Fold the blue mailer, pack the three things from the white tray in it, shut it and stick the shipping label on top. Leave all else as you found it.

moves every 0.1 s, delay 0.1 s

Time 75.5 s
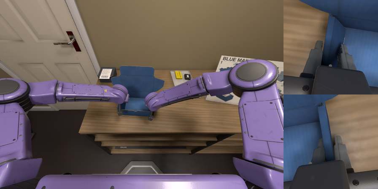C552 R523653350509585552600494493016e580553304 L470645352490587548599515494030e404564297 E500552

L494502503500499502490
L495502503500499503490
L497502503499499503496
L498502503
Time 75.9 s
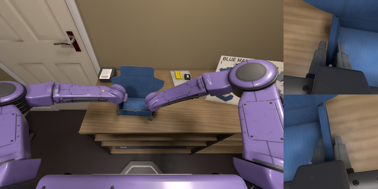C552 R523653350509585552600494494016e581553304 L469645352492587548599513494018e402566296 E500552

L498502503499500503491
hold
hold
L499502503
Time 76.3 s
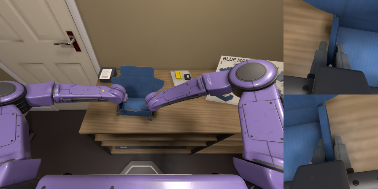C552 R523653350509585552600494494016e580553304 L468645352491587548599514494017e402565296 E500552

hold
hold
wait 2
L499508503501499502508
L499514504503499500500
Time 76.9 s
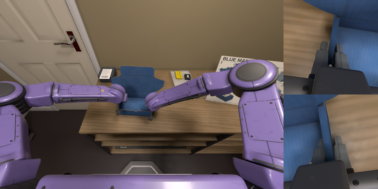C552 R523653350509585552600494494016e581553304 L468645353492587548599513493014e402566296 E500552

L499520505505499499500
L499526506504500497508
L499528506503500498508
L499524504502499499500
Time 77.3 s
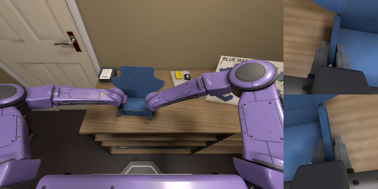C552 R523653350509585552600494493016e580553305 L468649354495585553599510493016e401568296 E500552

L499520503501499498508
L499520502501499498500
hold
hold
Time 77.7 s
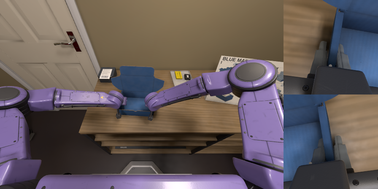C552 R523653350509585552600494493016e580553305 L468652354498584554600506494017e400570295 E500552

hold
hold
R498508503502500499510 L503509503501500500510
R496505504502500500518 L506506503501501500518
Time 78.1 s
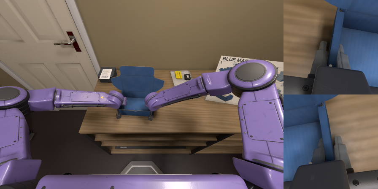C552 R523653350509585552600494493017e580553305 L468653354498584554600506494017e400570295 E500552

R494502505 L509503504
R494497504502500501500 L509498503501500499500
R499480495495501503500e512488493 L503482495494499498500
R505459484486501505500e529477484 L494461485486498497500e486478487
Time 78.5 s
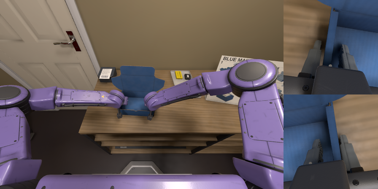C552 R521652349507585552600495494034e580552303 L471652353500585552600505493034e401569294 E500552

R510444475480501506500e537472477 L489445478481499497500e483471483
R515443472479501505507e537475475 L485443476479499498500e485472482
R528456472483500503500e542483472 L472455478481500500500e480480478
R544471474488500501507e549491467 L457470480484500501500e472490470
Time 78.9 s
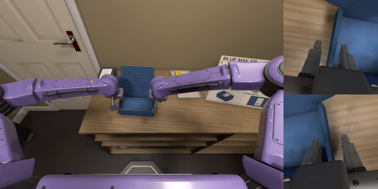C552 R526633342503595531600500493041e592544297 L466633346502595532600500494034e395561290 E500552

R556484476493501501500e554500462 L446481480489500500500e466500463
R562490479496503500504e555507458 L445487480492500500500e467505461
R564495485498504500500e551513457 L461492486495500500500
R566498493499506500504e546519456 L482498493
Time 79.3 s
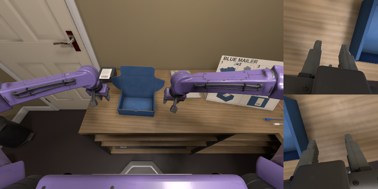C552 R546626333502597524600500491050e611542283 L448626339502598519600499494034e384559277 E500552

R567500500500508500500e541523456 L496500499
R568501503500509500504e536527457 L500501500499500501500
R568500503501509499500e531528457
R567500503501509499504e526532459
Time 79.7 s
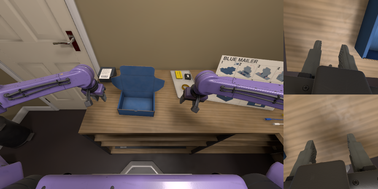C552 R571626333504597524598501482058e626550266 L445625338501598518600500493034e382560273 E500552

R567500504501509499500
R568501504500509499504
R568501505500509499500
R564501504501509500500
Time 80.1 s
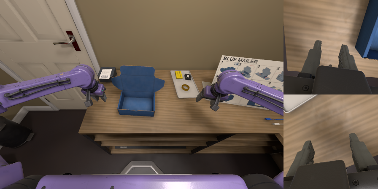C552 R596626335507597524596500471066e635562252 L445625338501598517600500493034e382560273 E500552

R543501502
R521500500
R505500500
hold
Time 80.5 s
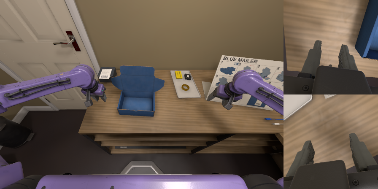C552 R610626336508597524594501465066e637570245 L445625338501598517600500493034e382560273 E500552

hold
hold
hold
L500499499
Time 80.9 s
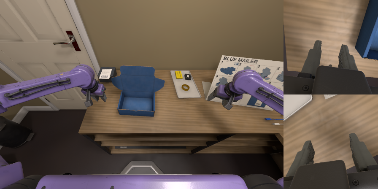C552 R610626336509597524594500465066e637570245 L445625338501598517600500493034e382560273 E500552

R500499499 L500499499
hold
hold
hold
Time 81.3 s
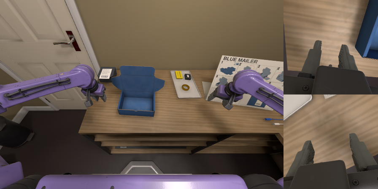C552 R610626336509597524594500465066e637571245 L445625337501598517600500493034e382559273 E500552

B500500501
B503500510
B507500527
R498500502 L499501500 B511500546
B514501558
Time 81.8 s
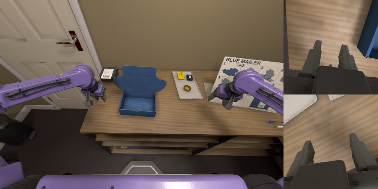C552 R610626336509597525594501465066e637571245 L445625338501598518600500493034e381559274 E500552

R497500502 L497501500 B515501562
B514501558
B511501546
R501500498 L501499499 B507500529
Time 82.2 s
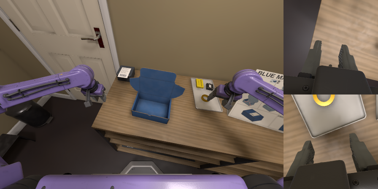C552 R609626336509597524594500465066e638570245 L445625337501598517600500493034e382559272 E500552

R502500498 L502499500
R502500498500500500500
R502500498
hold
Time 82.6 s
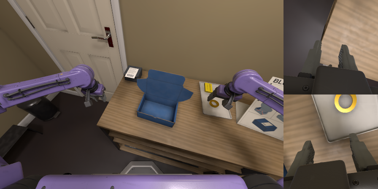C552 R610626336509597524594500465066e637570245 L445625337501598517600500493034e382559273 E500552

hold
hold
hold
R508506517501499500500
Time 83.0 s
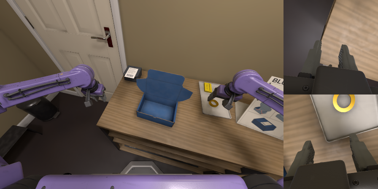C552 R610626335509597524594500465066e637570245 L445625337501598517600500493034e382559273 E500552

R517512535502499499500
R522517548503498499500
R523517550504498499500
R523516550504498499500
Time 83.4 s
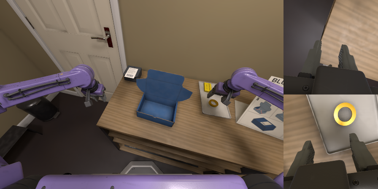C552 R614630346509596526594500466066e635563253 L445625337501598518600500493034e382559273 E500552

R523516549504498498500
R523516550504498498500e481500540
R521516547504498498500e481507538
R514511532e486506526
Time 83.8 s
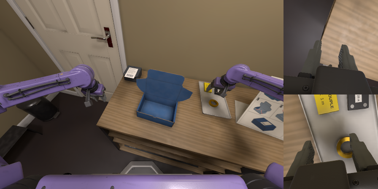C552 R623636364510595530595500468066e628558268 L445625337501598518600500493034e382559273 E500552

R507505515503499500500
hold
R500499500501500500500
hold
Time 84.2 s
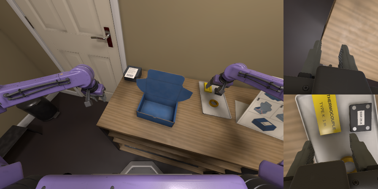C552 R626639372510594533595500470066e625560274 L445625337501598517600500493034e382559273 E500552

hold
R505508516
R510515530
R510526534
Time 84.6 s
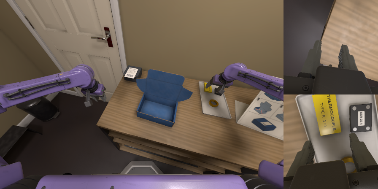C552 R627639373510594532595500469066e624560276 L445625337501598517600500493034e382559273 E500552

R507532527
R504530515
R502522506
R500511501
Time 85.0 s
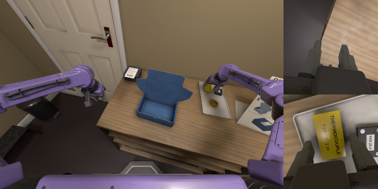C552 R630649383510594532595500469066e615568287 L445625337501598517600500493034e382559273 E500552

R500505500
R500501500
hold
R500500500500500500497
